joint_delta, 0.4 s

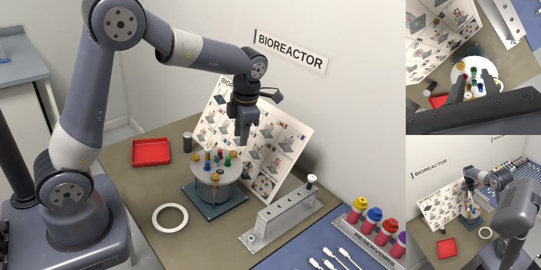R joints -2 31 79 0 70 13, 529 13 249, 0 0 -100, -20 -98 0, 36. Torso joints 577. Base. Camera 132 -557 772, 35 72 -60, 91 -42 2

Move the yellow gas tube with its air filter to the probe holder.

R424435641501427660500
